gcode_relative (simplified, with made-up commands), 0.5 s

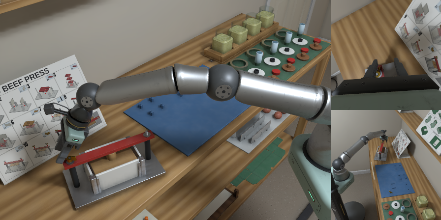R 879 -61 148, 53 11 -84, 21 -98 0, 46. Base. Camera 624 676 892, -7 -77 -63, -99 10 -1

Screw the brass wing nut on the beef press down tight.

G91 G1 X-34.2 Y-21.5 Z0.1 A0.0 B0.0 C0.0 S45.7
M100 (base) 0.1 0.0 0.0
